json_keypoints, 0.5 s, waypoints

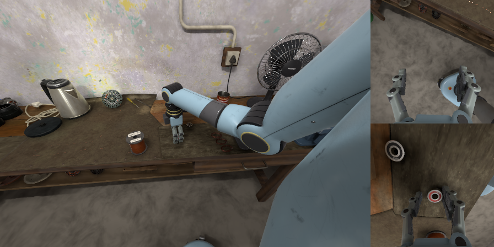R 443 -375 8, 0 0 -100, -87 49 0, 48. L 489 247 161, 34 -18 -92, -41 -91 3, 104. Camera 125 -65 472, 49 -58 -65, -77 -64 0
{"right": {"points": [443.5, -374.6, 128.5, 472.5, -391.2, 8.4, 413.6, -357.9, 8.6]}, "left": {"points": [447.7, 268.9, 272.0, 463.9, 190.4, 163.2, 514.2, 303.7, 159.7]}}

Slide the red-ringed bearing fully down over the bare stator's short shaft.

{"right": {"points": [443.2, -374.3, 127.0, 463.3, -386.1, 7.0, 422.7, -362.6, 7.1]}, "left": {"points": [447.8, 269.0, 271.8, 464.0, 190.5, 163.1, 514.3, 303.8, 159.5]}}
